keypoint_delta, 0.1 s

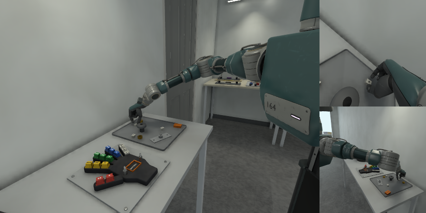R -156 373 853, -6 100 3, -90 -7 43, 10, tips 15 29 124, 15 64 125, 6 44 74, -10 40 66, -22 39 60. Base. Camera 407, -1 31 95, 100 3 0

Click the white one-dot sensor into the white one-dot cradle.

R500510500494499503506500497t500505500i500496500m500500500r500500500l500500500 B500500500
